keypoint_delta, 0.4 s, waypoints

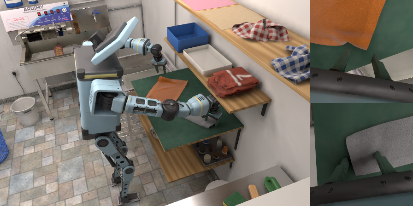R 313 1191 1224, 3 99 15, -77 -7 64, 66. L -7 1131 1771, 14 99 4, -90 11 42, 54. Base. Camera 2092, -3 64 77, 100 5 0

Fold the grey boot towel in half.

R496502503485499514514501489 L501500500 B500500500
